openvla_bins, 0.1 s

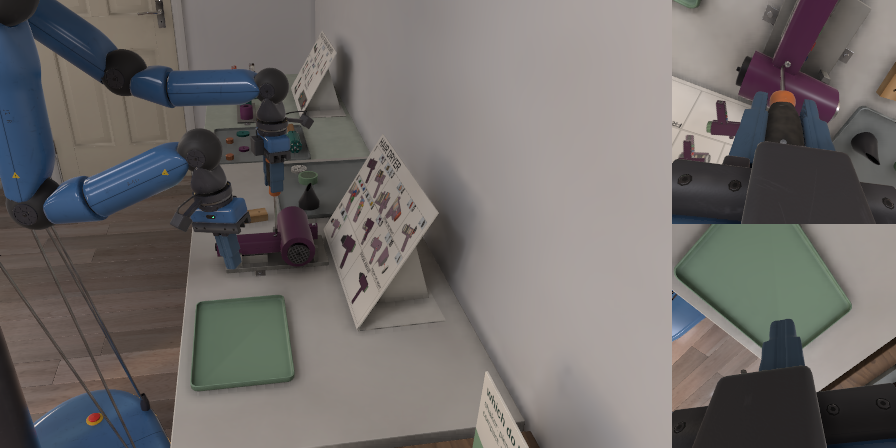R -194 68 1133, 17 86 47, 92 3 -38, 0. L -141 -93 1367, -2 87 49, -41 -45 79, 30. Base. Camera 802, 1 -87 -49

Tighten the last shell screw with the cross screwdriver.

128 128 128 128 128 128 0 128 128 128 128 128 128 0 128 128 128
